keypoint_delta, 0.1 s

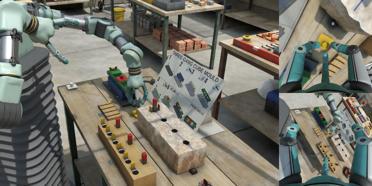R -279 365 1041, 38 58 72, 89 -2 -46, 142, tips 0 -82 147, 71 41 147, -71 41 147. L -4 761 1265, 10 98 -16, 5 -17 -98, 32, tips 0 24 146, 20 -12 146, -20 -12 147. Base. Camera 831, 0 49 87, 100 0 0

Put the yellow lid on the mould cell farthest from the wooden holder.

L501517501499500495499502503t500500500i500499500m500500500 B500500500
